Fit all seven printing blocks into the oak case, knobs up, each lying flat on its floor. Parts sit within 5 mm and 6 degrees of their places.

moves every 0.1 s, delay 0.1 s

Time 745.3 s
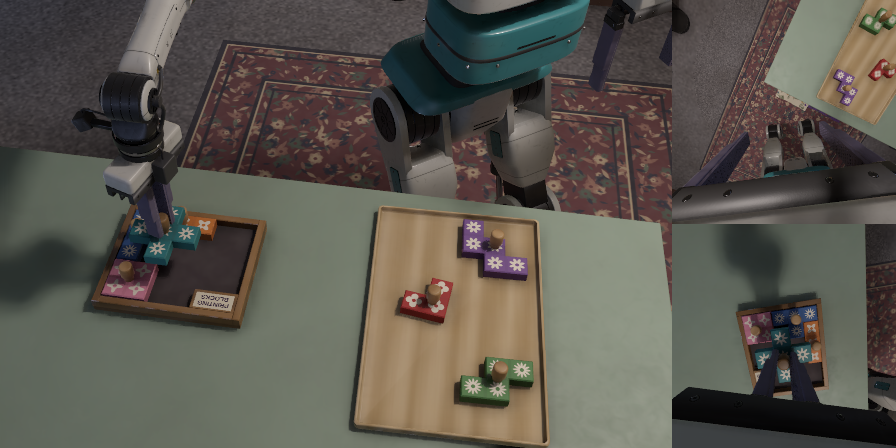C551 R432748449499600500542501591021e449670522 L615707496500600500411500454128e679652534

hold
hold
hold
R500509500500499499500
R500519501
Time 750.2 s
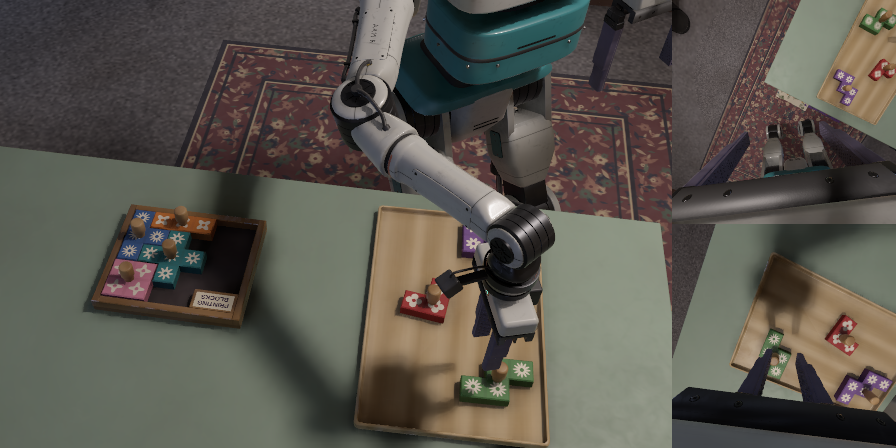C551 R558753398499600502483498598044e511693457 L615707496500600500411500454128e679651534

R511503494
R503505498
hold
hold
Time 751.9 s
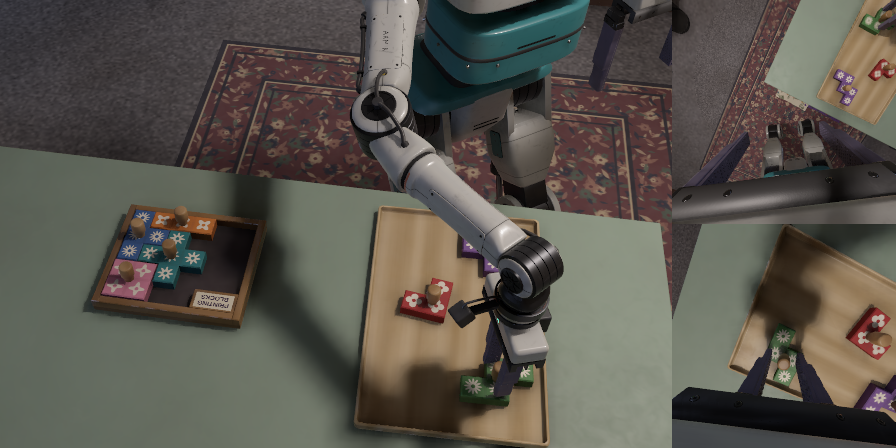C551 R561766395500600499482501598044e517698457 L615707496500600500411500454128e679651534

R500500500500500500460
R500500500500500500462
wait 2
R500498500
R500488500
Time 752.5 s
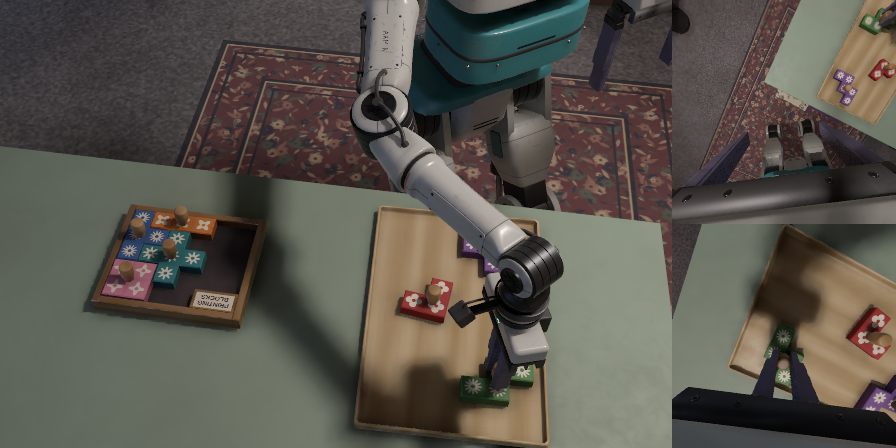C551 R561766395500600499482501598021e517698457 L615707496500600500411500454128e679651534

R499476500
R495464502
R489458504
R473466509
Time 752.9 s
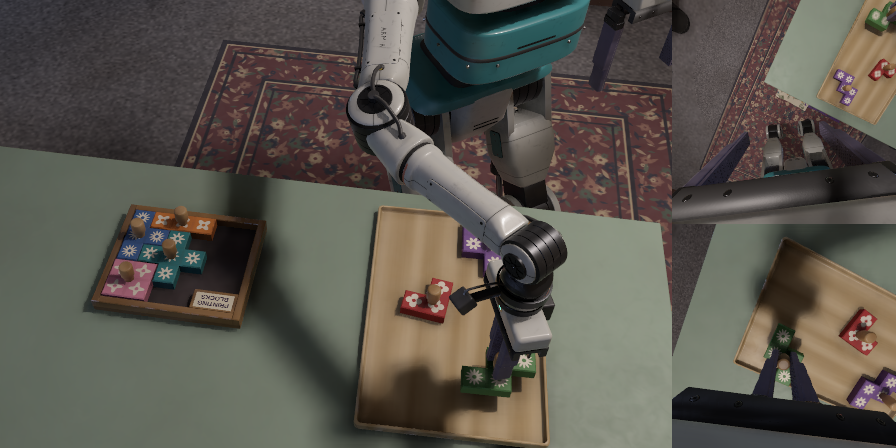C551 R560756396500600499482501598021e515694457 L615707496500600500411500454128e679652534

R458480515501501500500
R449491518
R447497518
R448499518
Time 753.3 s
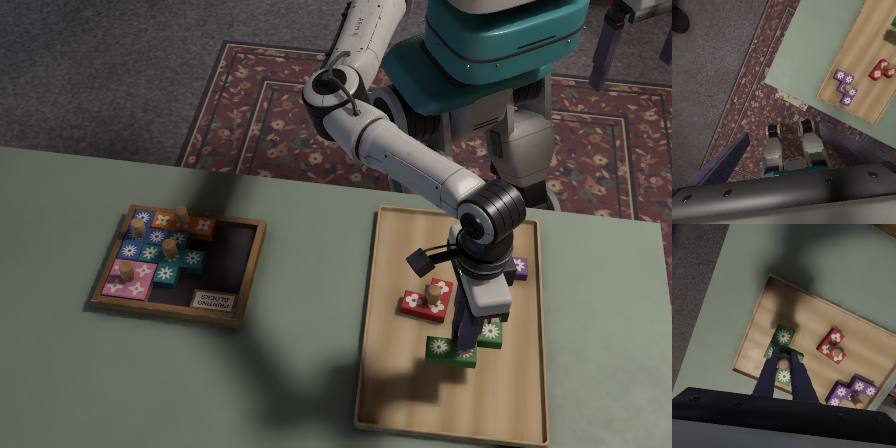C551 R544746401500600499482501598021e498691460 L615707496500600500411500454128e679652534

R448499518
R448499518501501500500
R448498518
R448498518
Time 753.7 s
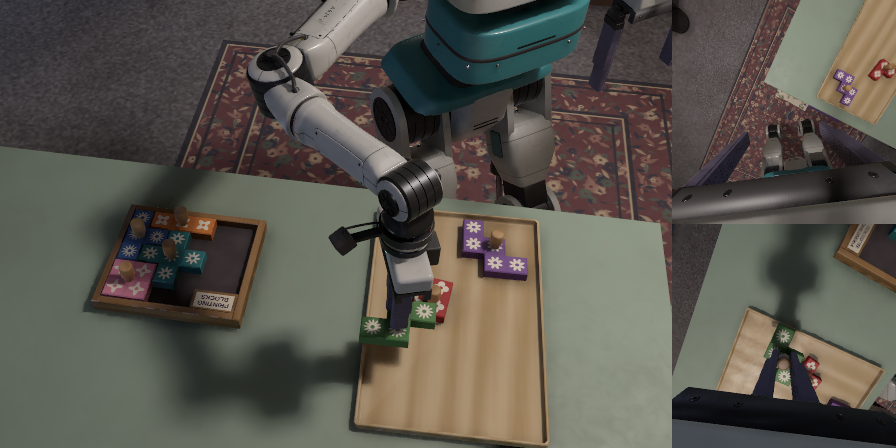C551 R521745408500600499483501599021e479690471 L615707496500600500411500454128e679652534

R448498518
R448498517500501500500
R448498518
R448498518
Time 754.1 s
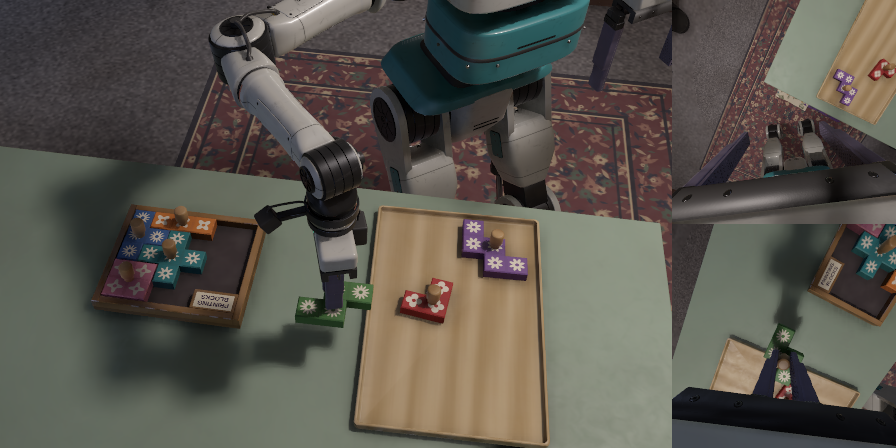C551 R497745416500600499484501599021e465686484 L615707496500600500411500454128e679652534

R448498518
R448498518
R448498517501501500500
R448498517
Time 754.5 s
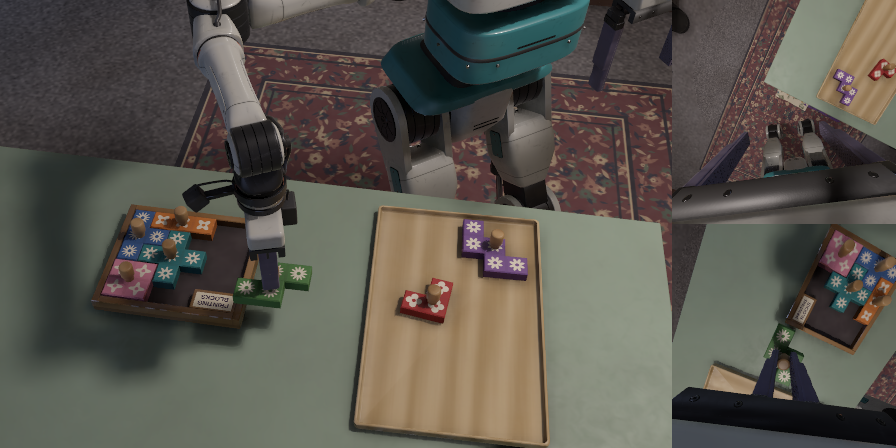C551 R474744424501600499484501599021e456680497 L615707496500600500411500454128e679652534

R449498518500501501500e491494522
R450498518
R453500516
R463505512
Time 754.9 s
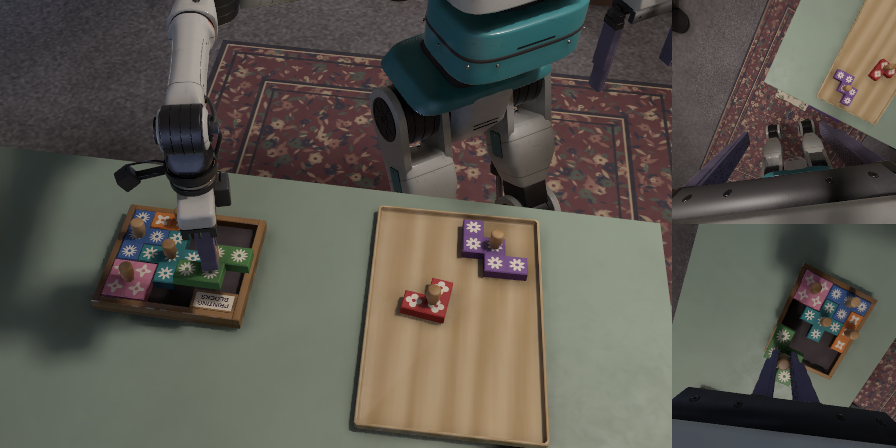C551 R451743431501600500485501599021e452677506 L615707496500600500411500454128e679652534

R476509508
R488510504
R496509501
R500507500
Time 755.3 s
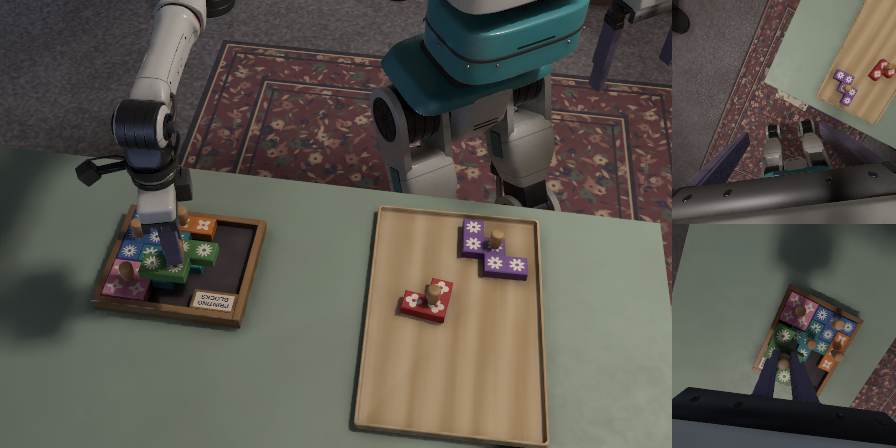C551 R439746435500600500485500599021e451676509 L615707496500600500411500454128e679652534

R501504499
R501502500
hold
hold
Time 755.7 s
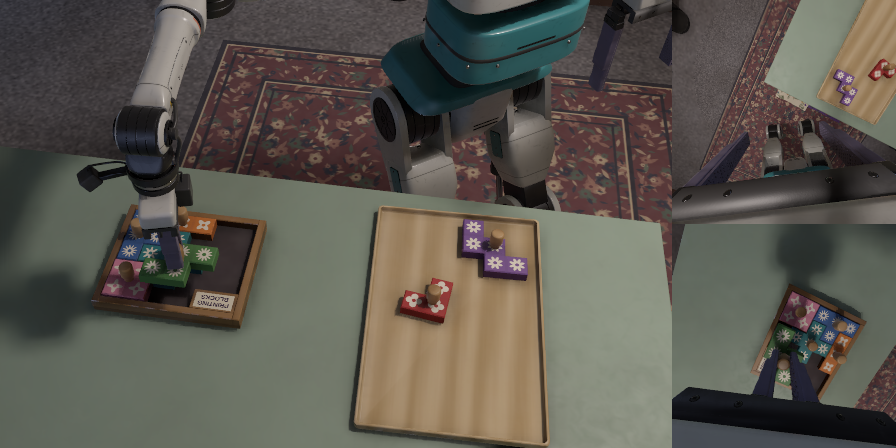C551 R439749434500600500485500599021e451676509 L615707496500600500411500454128e679652534

hold
R499509499
R499519498
R500523498
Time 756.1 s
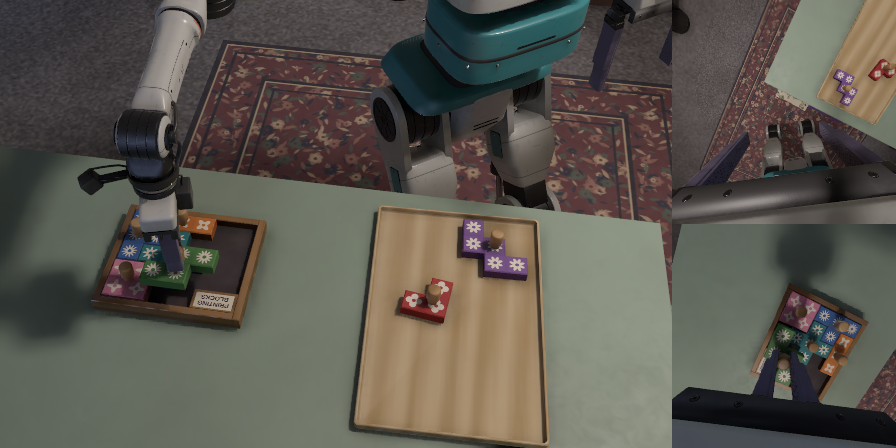C551 R439752434500600500485500599021e451676509 L615707496500600500411500454128e679652534

R500523499
R500519500
R499514501
R500511500
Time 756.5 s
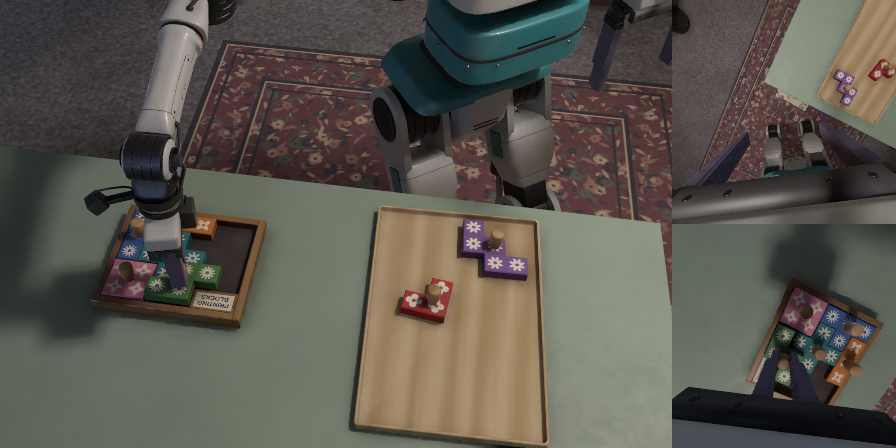C551 R439761434500600500485500599021e452677507 L615707496500600500411500454128e679652534

R500510500
R500506500
hold
hold
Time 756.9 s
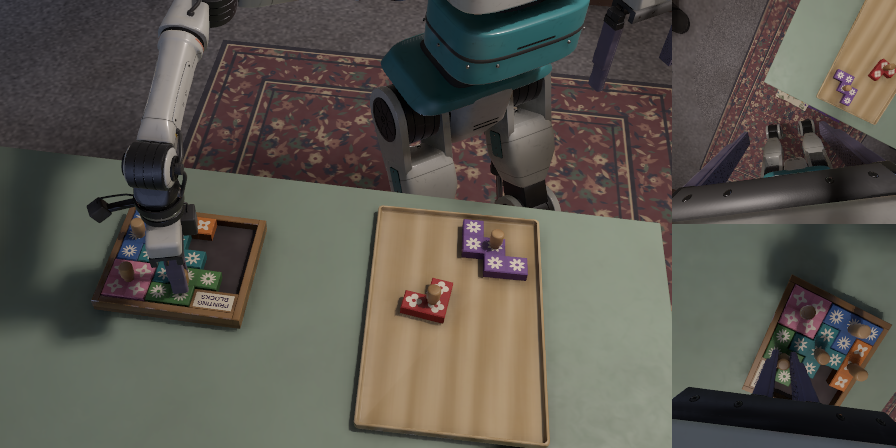C551 R439764434500600500485500599021e452678506 L615707496500600500411500454128e679652534

R500500500500500500524
hold
hold
hold
R500498500
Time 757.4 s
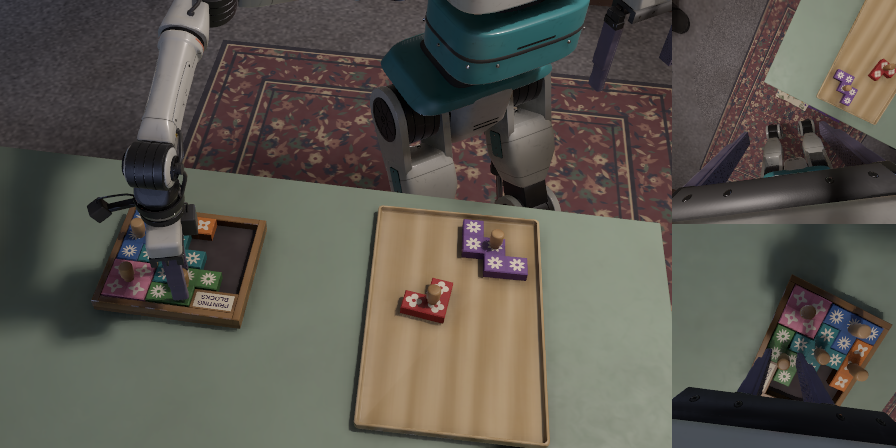C551 R439764434500600500485500599045e452678506 L615707496500600500411500454128e679652534

R500489500
R502479500
R515473503500501500500
R529473505500505500500e496498512
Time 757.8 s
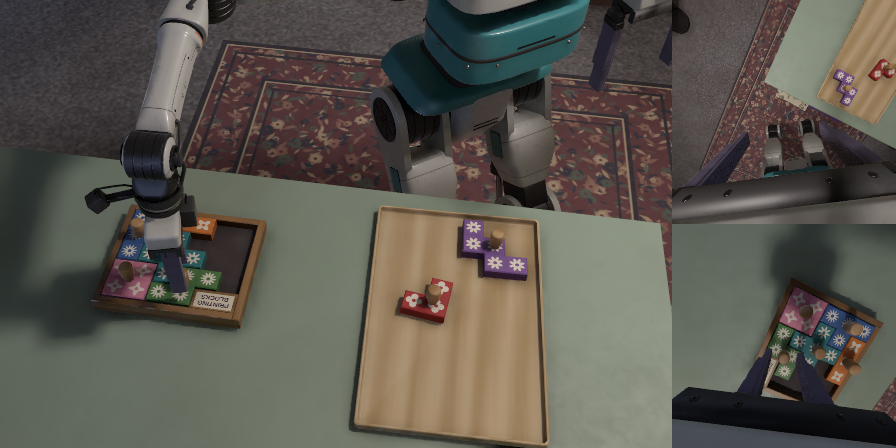C551 R440758434500600500486500599045e452677507 L615707496500600500411500454128e679652534

R541483507501514500500e497499511
R550495508501522499500
R553501509500527499500
R553501509500529500500
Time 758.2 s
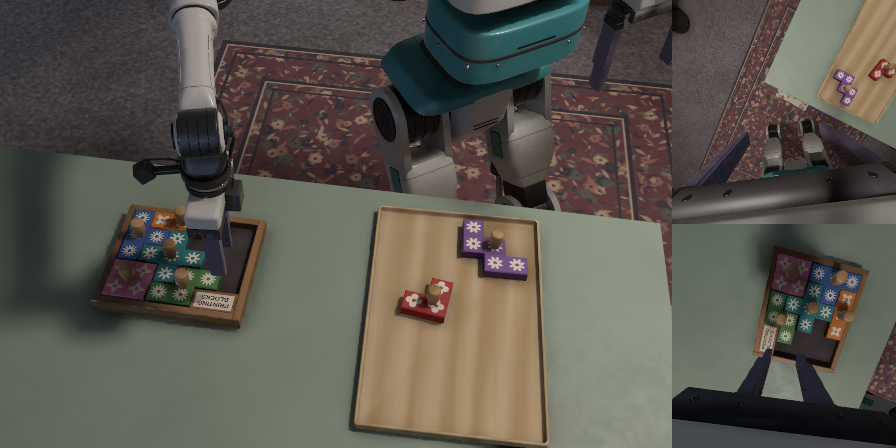C551 R459752438500600500510500599045e451675512 L615707496500600500411500454128e679652534

R553501510501529499500
R554501509501529499500
R554501509500529499500
R553501509500529499500
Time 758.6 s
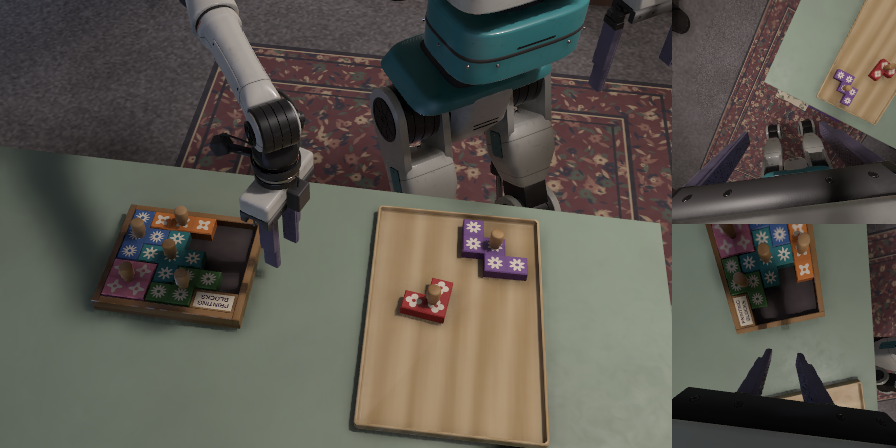C551 R483752442499600500552501586045e451675510 L615707496500600500411500454128e679652534

R553501509500530499500
R553501509500530499500
R554501509500529499500
R553501509501529499500
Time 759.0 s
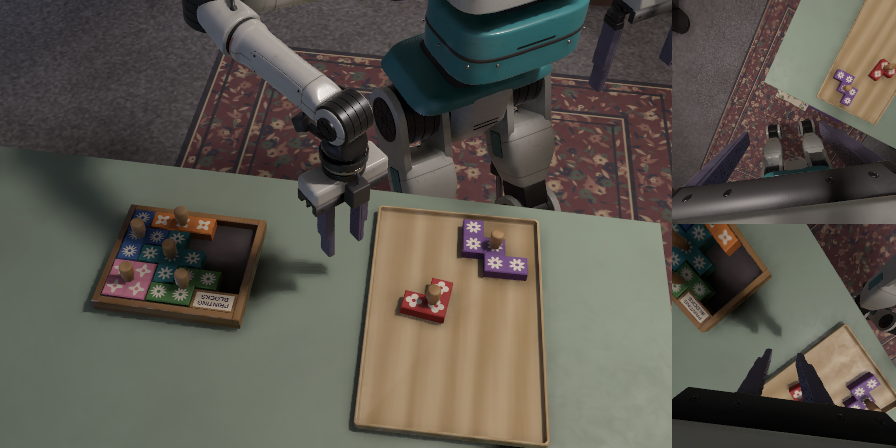C551 R506753447500600499584501555045e454678502 L615707496500600500411500454128e679652534

R553501509500530499500
R553501509500530500500
R553500509500529500500e526516463
R553500508500529499500
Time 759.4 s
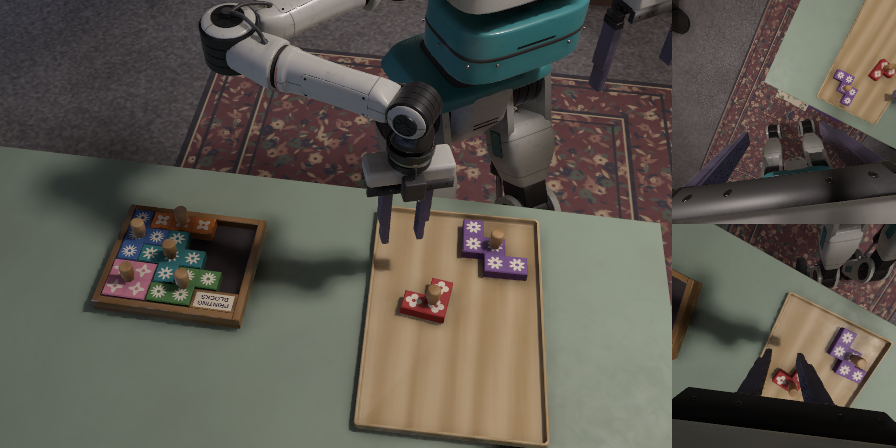C551 R530753451500600500599500513045e462686488 L615707496500600500411500454128e679652534

R553500509500529499500
R553501509500529500500
R551501508500526500500
R547501508500521499500
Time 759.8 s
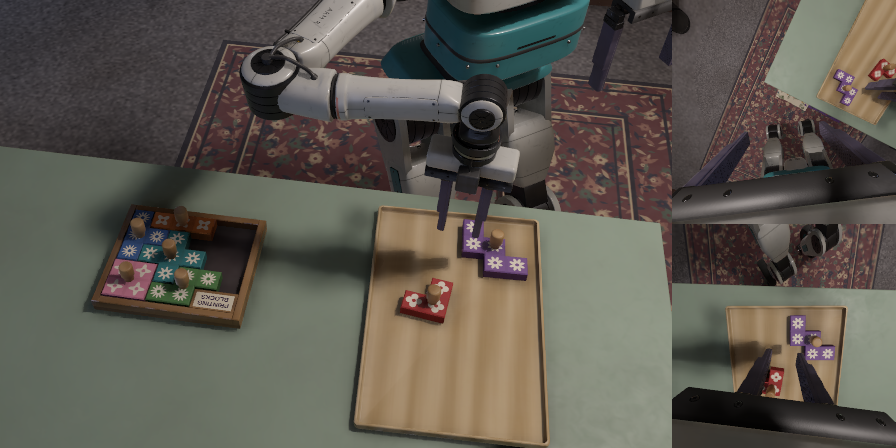C551 R553753455499600499596500470045e478693472 L615707496500600500411500454128e679652534

R537501506500513499500
R526501505
R513502503
R504504501
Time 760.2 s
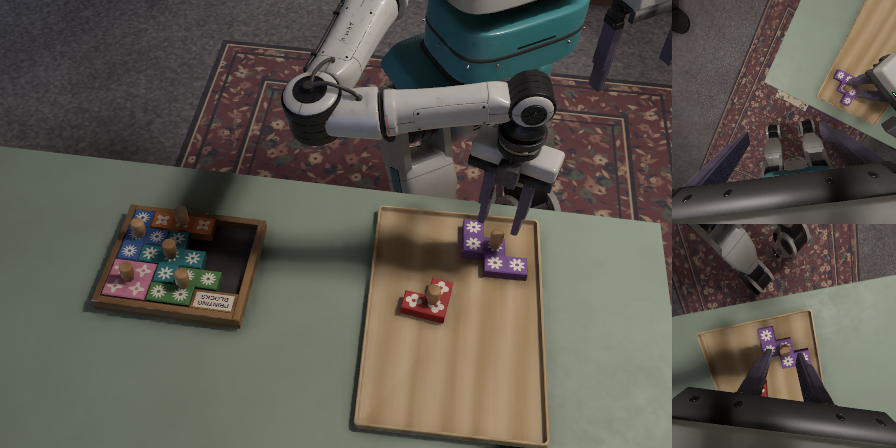C551 R568754458500600500590500456045e493697464 L615707496500600500411500454128e679652534

R500504500
hold
hold
hold
R499507500
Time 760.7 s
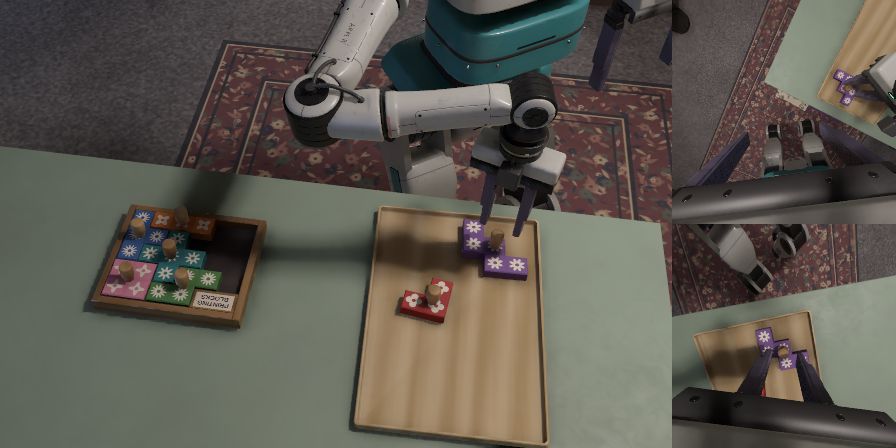C551 R568755458500600500590500456045e493698464 L615707496500600500411500454128e679652534

R499514500
R500519500
R500521499
R500518500
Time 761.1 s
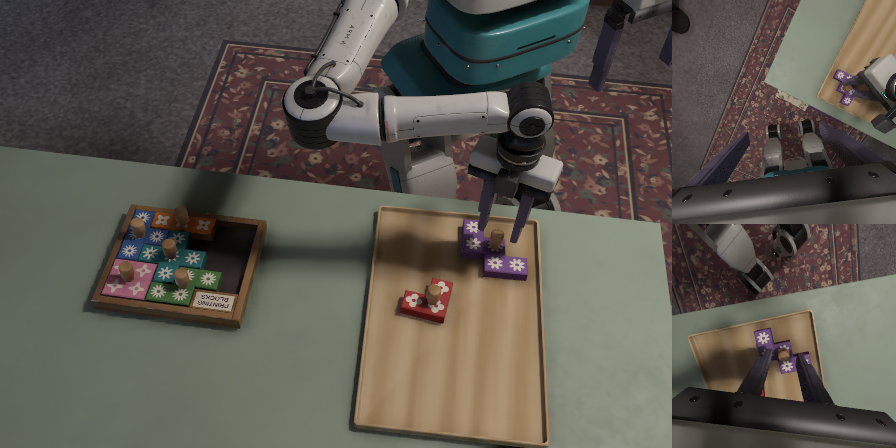C551 R568760458500600500590500456045e493700464 L615707496500600500411500454128e679652534

R500512500
R500506500
hold
R500500500
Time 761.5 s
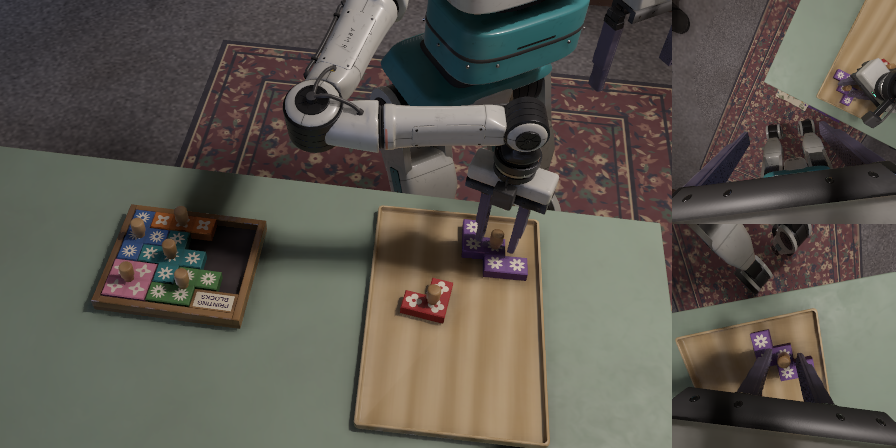C551 R568766458500600500590500456045e493702465 L615707496500600500411500454128e679652534

hold
R500500500500500500460
R500500500501500500460
R500500500501500500460
hold
R500500500499500500470
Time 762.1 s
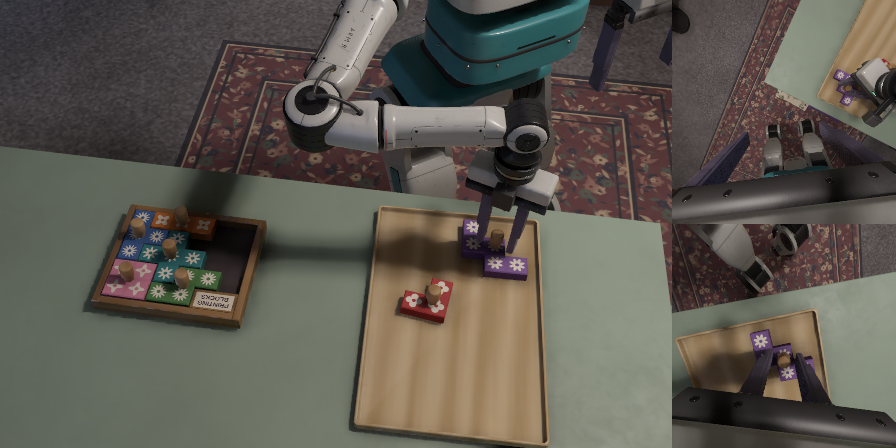C551 R568766458500600501590500456030e493702465 L615707496500600500411500454128e679652534

hold
R500498500
R500489500
R500476500
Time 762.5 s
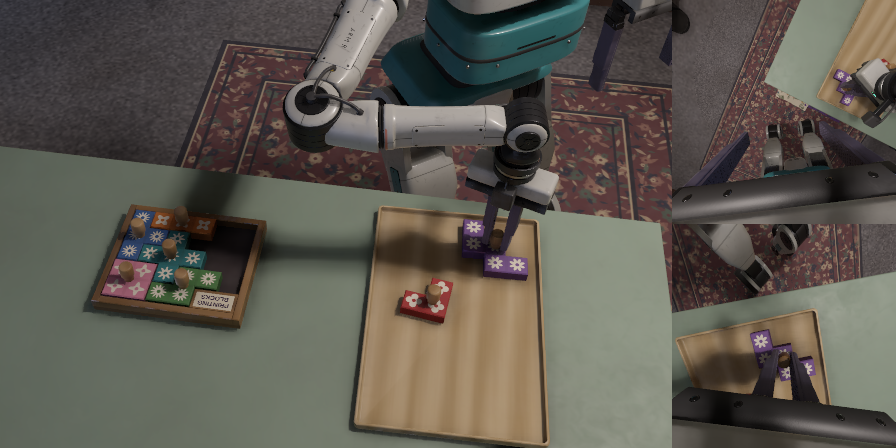C551 R568766458500600500590500456021e493702465 L615707496500600500411500454128e679652534

R495464499
R488458499501497501500e493480499
R476467498501488501500e481480506
R465480497500478500500
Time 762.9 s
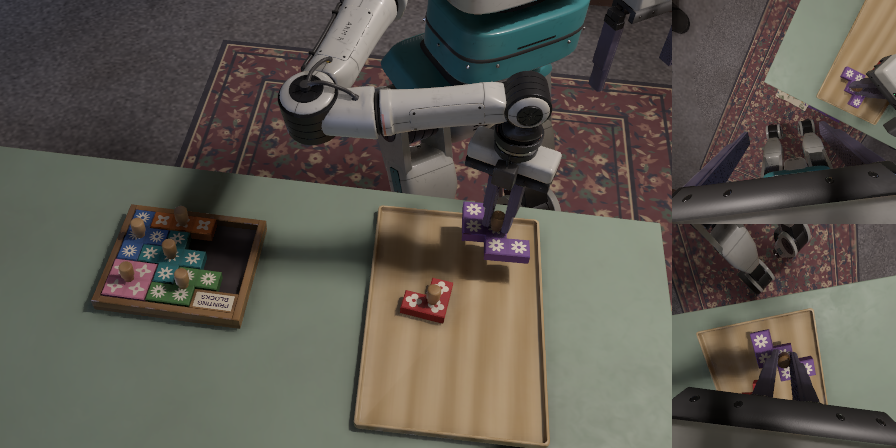C551 R565751458500600500591500457021e491696464 L615707496500600500411500454128e679652534

R461491497500472500500
R462496497500470500500
R463499497500469501500
R462499497500469501500
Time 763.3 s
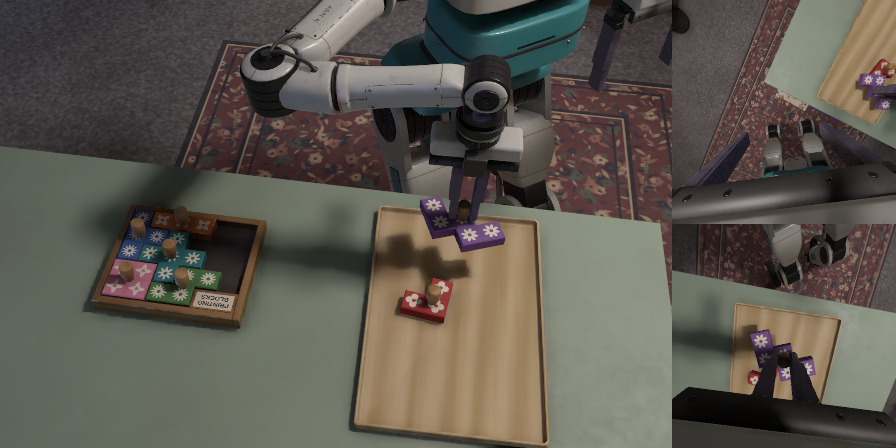C551 R549746456501600500600499495021e476690473 L615707496500600500411500454128e679652534

R462499497500469500500
R462498497500468500500
R462498498500468501500
R463499497500469501500
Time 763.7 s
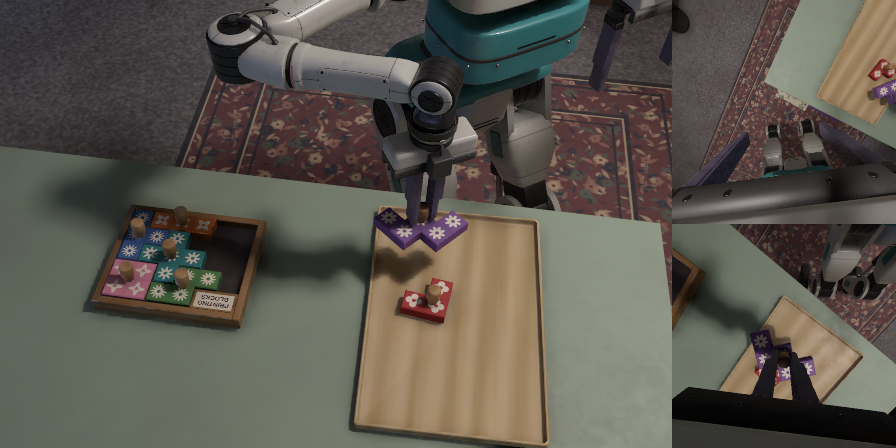C551 R532745455500600500591500542021e464686485 L615707496500600500411500454128e679652534

R462499497500469501500
R462498497500469500500
R462498497500468500500
R463498497500468501500
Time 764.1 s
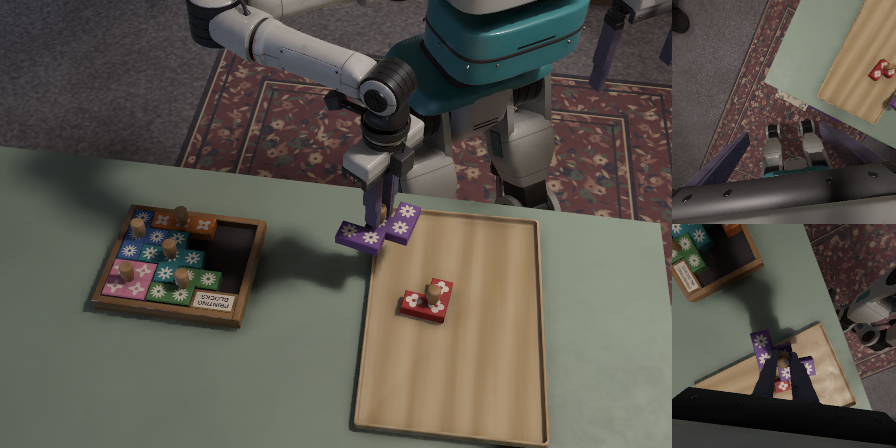C551 R516745453500600500561500579021e455680498 L615707496500600500411500454128e679652534

R463498497500469501500e491494524
R462499497500469501500
R462499497500468500500
R462499497500468500500
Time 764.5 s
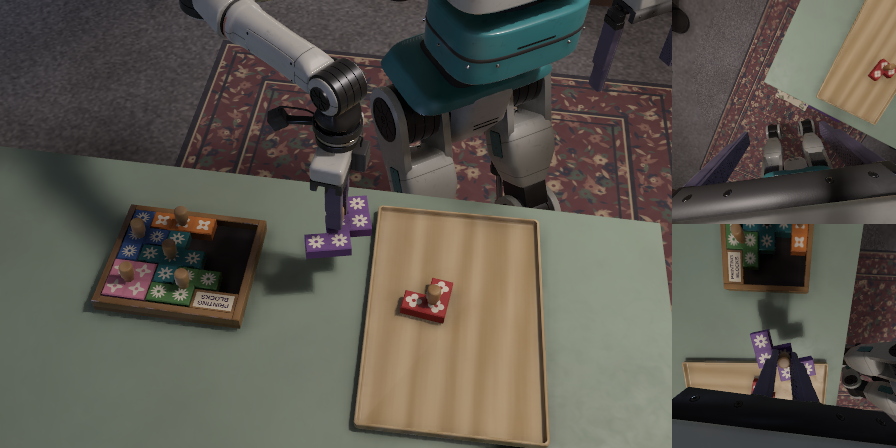C551 R499744451500600499518501598021e451676510 L615707496500600500411500454128e679652534

R462498497500468501500
R462498497500469501500
R462498497500469501500
R463498497500468500500
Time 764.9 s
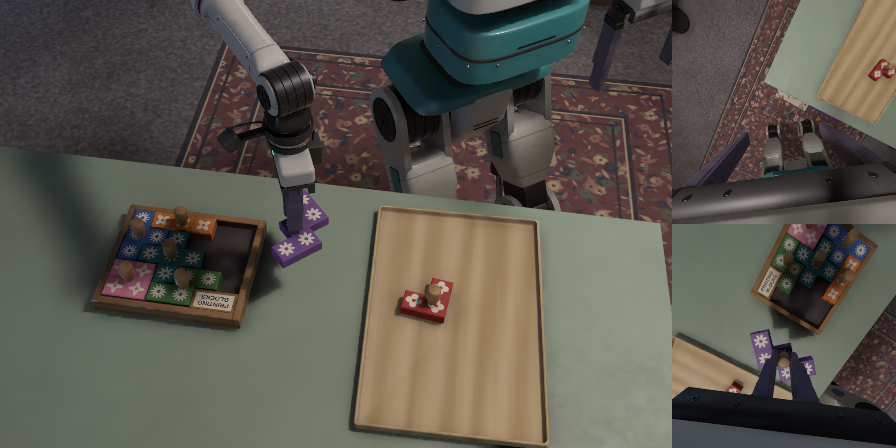C551 R482744450500600500470500595021e449673518 L615707496500600500411500454128e679652534

R463498497500468500500e499500508
R462499497500469501500e499502506
R461499497500470501500e499502505
R462500497500473501500
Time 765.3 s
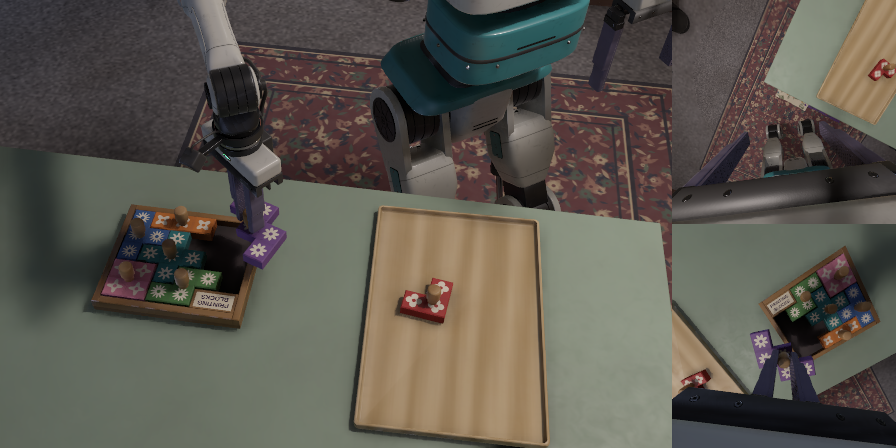C551 R465743448500600500429500571021e449673522 L615707496500600500411500454128e679652534

R468505498500482501500
R476509498500491501500
R488510498
R497509499
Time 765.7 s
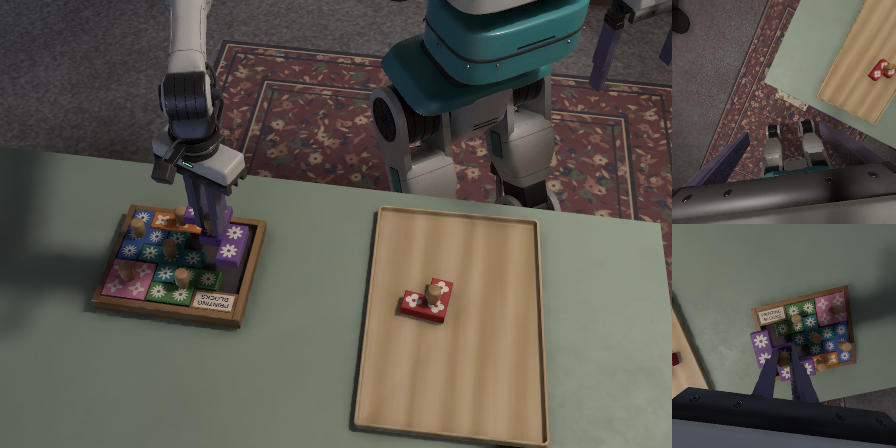C551 R451745447500600500412500548021e449673522 L615707496500600500411500454128e679652534

R500506500
R500504501
R500502500500500499500
hold
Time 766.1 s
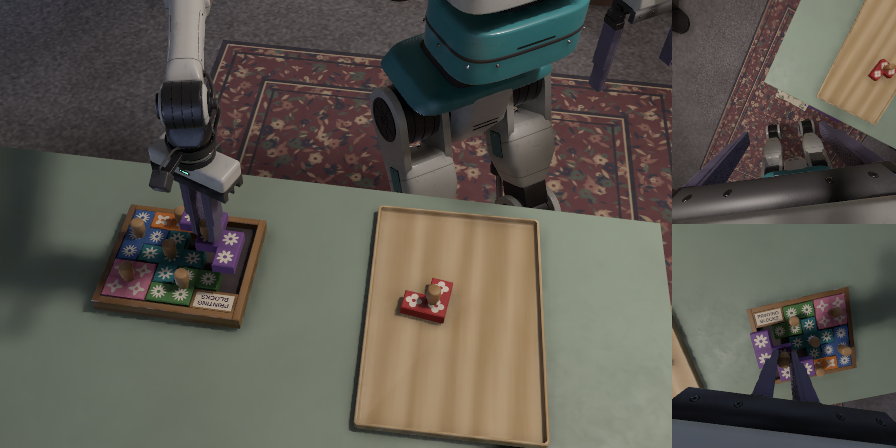C551 R450748447499600500412499548021e449673522 L615707496500600500411500454128e679652534

hold
hold
R501509499500499500500
R502519498
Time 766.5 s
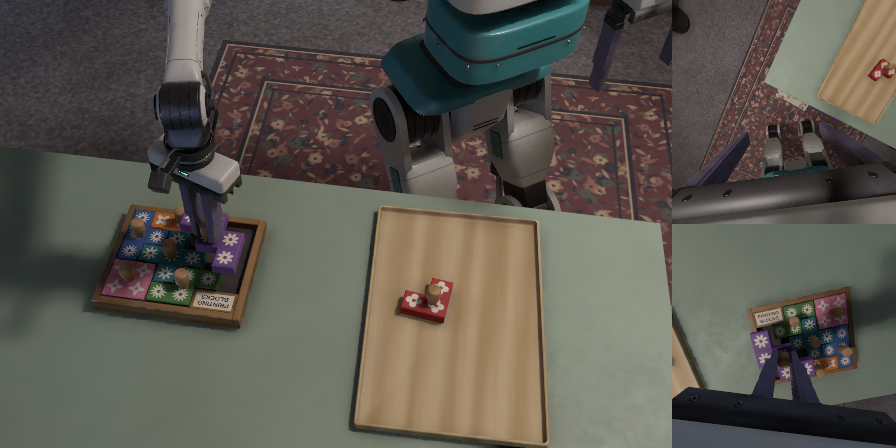C551 R450749447500600500412500548021e449673522 L615707496500600500411500454128e679652534

R501524499
R500523500
R500518500499500500500
R500513500
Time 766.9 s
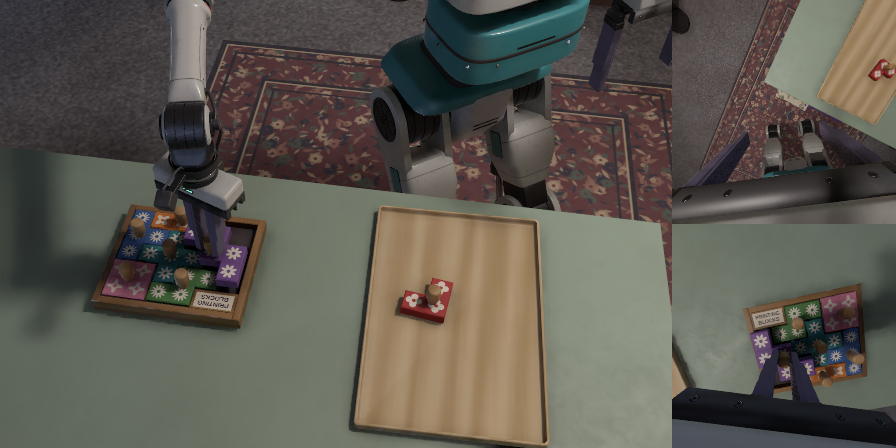C551 R451758446500600500412500547021e449674519 L615707496500600500411500454128e679652534

R500512500
R500511500
R500506500
hold
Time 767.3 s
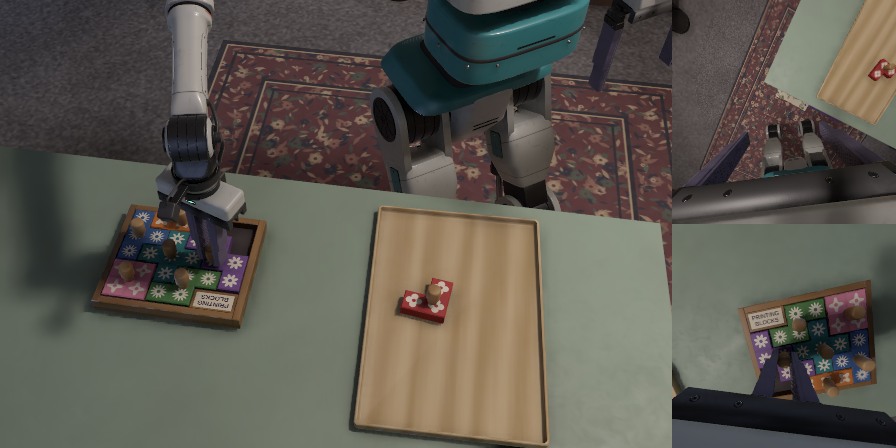C551 R451764446500600499412501547021e449674518 L615707496500600500411500454128e679652534

hold
R500500500500500500523
hold
hold
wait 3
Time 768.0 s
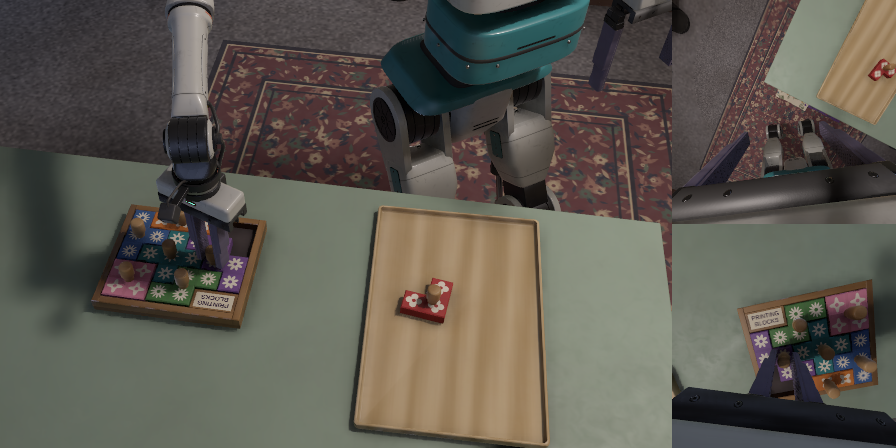C551 R451764446500600499412501547037e449674518 L615707496500600500411500454128e679652534

hold
hold
R500495500e499504503
R500484500
R508476499
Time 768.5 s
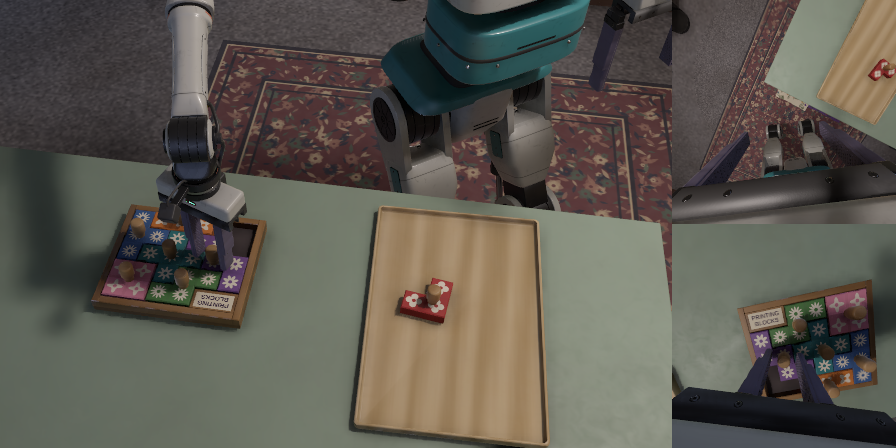C551 R451763446500600499412500547044e449675519 L615707496500600500411500454128e679652534

R521473496500502500500
R534478493501509500500
R544490491501519500500
R549499490500526500500
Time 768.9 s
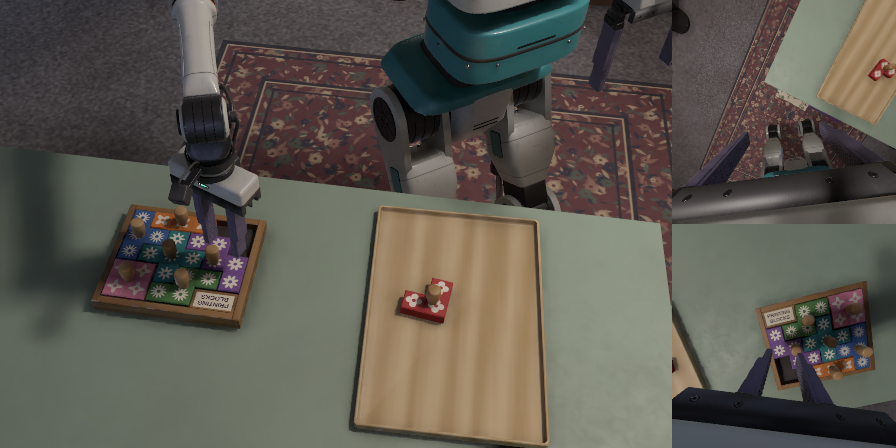C551 R459753445500600499415500552044e449674519 L615707496500600500411500454128e679651534

R550501490500529500500
R550501490500530500500
R550501490500530499500
R550501490500531499500
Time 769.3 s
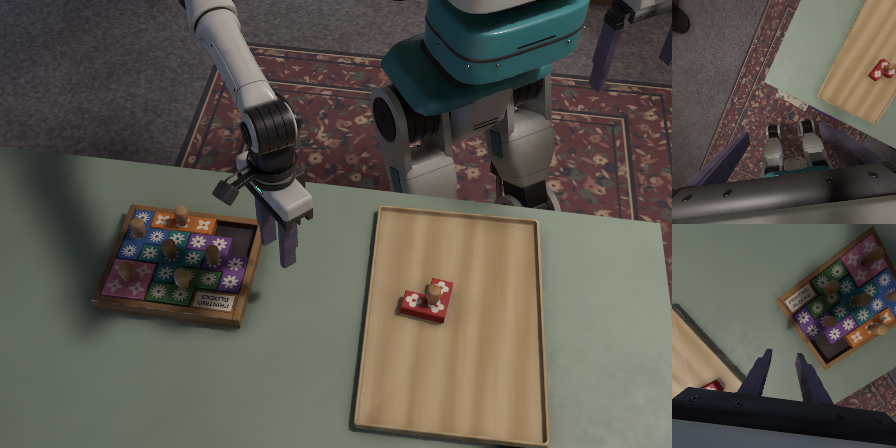C551 R481753441499600500444500583044e451677509 L615707496500600500411500454128e679651534

R550501490500531499500
R551501490500530500500
R550501490500530500500
R550501490500531499500
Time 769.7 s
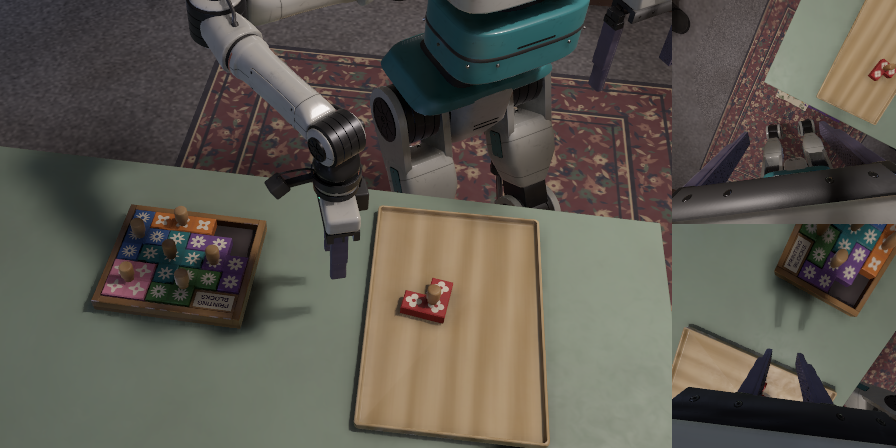C551 R504753437499600500487500599044e457682495 L615707496500600500411500454128e679651534

R550501490500531499500
R549501490500528500500
R547501490500524500500e529508469
R540501492499518499500
